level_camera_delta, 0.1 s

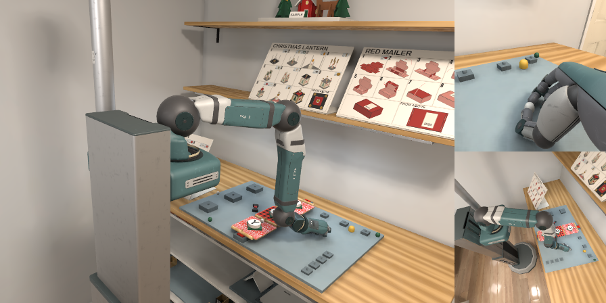R 388 689 1164, 25 76 60, 97 -15 -21, 4, tips 18 33 106, 18 60 108, 7 44 67. Base. Camera 1582, 2 30 95, 100 -5 0

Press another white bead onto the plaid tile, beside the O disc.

R500500500500500500510t499492501i499509500m500500502 B500500500
